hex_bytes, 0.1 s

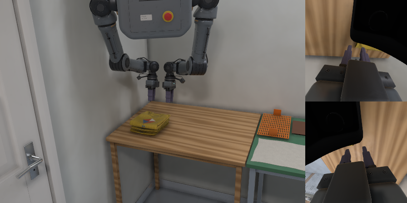R 71 702 1846, -8 98 -18, 38 20 90, 38. L -43 703 1893, -8 98 -18, -38 -20 -90, 28. Base. Camera 841, -2 36 93, 100 5 0

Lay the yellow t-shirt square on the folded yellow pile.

7E27DF7B07E37F87E27838218267B182A8097E67AF800800800
